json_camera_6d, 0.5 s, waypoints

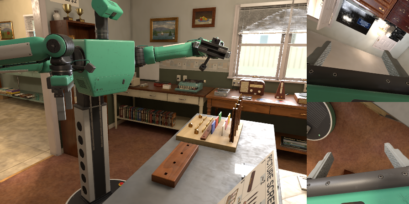R -291 29 702, -1 97 25, 20 25 -95, 110. L 212 -193 776, -34 24 -91, 90 38 -23, 110. Base. Camera 527, 1 -97 -25
{"right": {"position": [-0.291, 0.029, 0.702], "rotation": [0.980, -0.041, 0.196, 0.200, 0.249, -0.948], "gripper": 0.110}, "left": {"position": [0.212, -0.193, 0.776], "rotation": [-0.290, 0.895, 0.339, 0.896, 0.379, -0.233], "gripper": 0.110}, "base": [0.000, 0.000, 0.000]}

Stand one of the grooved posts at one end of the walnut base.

{"right": {"position": [-0.291, 0.028, 0.701], "rotation": [0.980, -0.041, 0.196, 0.200, 0.249, -0.948], "gripper": 0.110}, "left": {"position": [0.359, -0.088, 0.821], "rotation": [-0.934, 0.350, -0.070, 0.244, 0.768, 0.593], "gripper": 0.110}, "base": [0.000, 0.000, 0.000]}
